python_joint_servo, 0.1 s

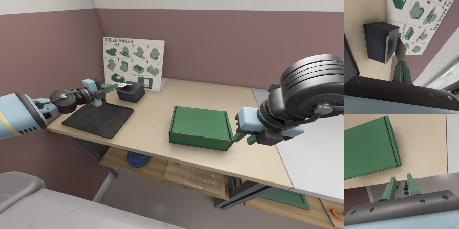R joints 149 42 -108 125 -82 77 -100, 436 -155 139, 20 2 -98, 1 -100 -2, 30. L joints 96 78 -80 102 -44 -3 -140, 638 399 132, 91 -37 -16, 17 -1 99, 0. Torso joints 380. Base. Head 12 45. Camera 203 17 435, 69 15 -71, 21 -98 0
right.servo_j([2.599, 0.726, -1.884, 2.190, -1.430, 1.336, -1.738])
right.gripper.move(0.030)
left.servo_j([1.677, 1.363, -1.394, 1.780, -0.767, -0.045, -2.442])
left.gripper.move(0.000)
torso.move(0.380)
base.move(0.000, 0.000, 0.000)
head.move(0.208, 0.785)

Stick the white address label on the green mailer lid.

left.servo_j([1.902, 1.395, -1.606, 1.815, -0.678, -0.049, -2.486])
